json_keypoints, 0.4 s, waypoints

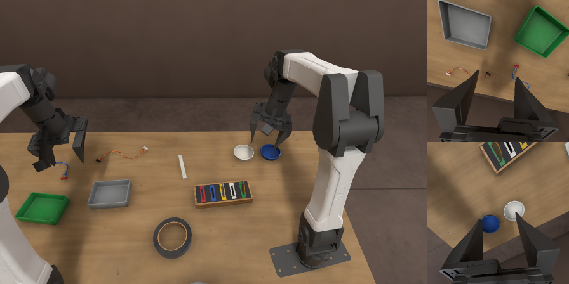R 360 -267 111, -4 17 -98, 47 88 13, 69. L 398 296 127, 11 -1 -99, 7 100 0, 75. Camera -82 -16 645, 66 -14 -74, -21 -98 0
{"right": {"points": [365.4, -287.7, 229.1, 339.5, -306.4, 105.2, 380.9, -228.5, 116.7]}, "left": {"points": [385.0, 296.6, 245.9, 401.2, 343.0, 126.6, 394.4, 248.2, 126.6]}}

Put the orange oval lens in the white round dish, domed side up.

{"right": {"points": [340.9, -283.0, 217.7, 301.5, -277.4, 96.0, 366.6, -218.4, 110.3]}}
